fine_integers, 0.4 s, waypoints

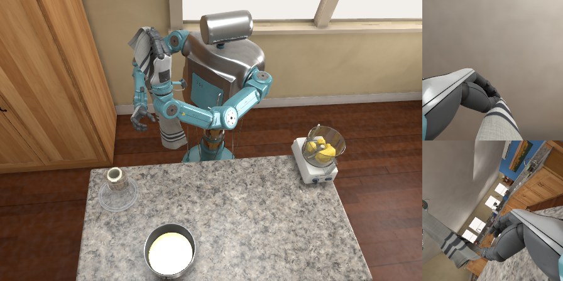R 456 -75 247, 4 98 21, 100 -4 0, 37, tips 15 22 124, 21 73 126, 4 74 125. L 496 60 799, -29 -77 57, -20 -53 -82, 0, tips 17 -44 122, 22 -55 126, 8 -51 125. Camera 975 607 1289, -49 -31 -81, -61 79 7
45557,-7495,24742,-10750,-10383,-13359,3674,1531,2175,12440,2104,7259,12565,419,7438,12498,49615,6050,79855,-2333,-13050,24928,0,1722,-4445,12250,2187,-5468,12588,792,-5062,12528

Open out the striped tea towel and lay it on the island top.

42475,-4494,24627,-11604,-9828,-14374,3975,1534,1921,12474,2104,7389,12537,415,7458,12471,49593,6067,79893,-2331,-13041,24924,0,1970,-7402,10600,1864,-3017,11330,532,-3986,11892
